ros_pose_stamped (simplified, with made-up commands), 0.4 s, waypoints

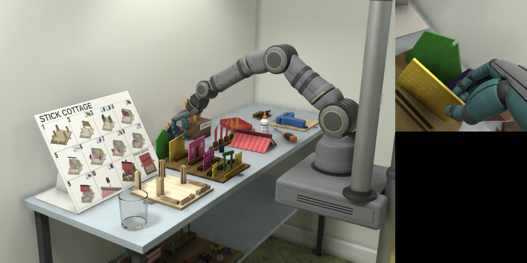R 657 -7 77, 0 0 -100, 100 9 0, 15, tips 12 25 105, 18 53 105, 3 53 105. Base. Camera -380 1413 653, 53 -79 -30, -83 -56 0
pose: {position: {x: 0.6568, y: -0.0075, z: 0.0769}, orientation: {x: -0.674, y: -0.739, z: 0.001, w: 0.002}}
gripper: {position: 0.0151}
thumb: {thumb_x: 0.0123, thumb_y: 0.0253, thumb_z: 0.1048}
index: {index_x: 0.0177, index_y: 0.0528, index_z: 0.1050}
middle: {middle_x: 0.0035, middle_y: 0.0533, middle_z: 0.1051}
base: {forward: 0.0000, left: 0.0000, turn_left: 0.000}

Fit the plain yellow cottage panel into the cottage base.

pose: {position: {x: 0.6569, y: -0.0071, z: 0.0760}, orientation: {x: -0.674, y: -0.739, z: 0.000, w: 0.002}}
gripper: {position: 0.0042}
thumb: {thumb_x: 0.0123, thumb_y: 0.0323, thumb_z: 0.1048}
index: {index_x: 0.0178, index_y: 0.0488, index_z: 0.1050}
middle: {middle_x: 0.0035, middle_y: 0.0483, middle_z: 0.1051}
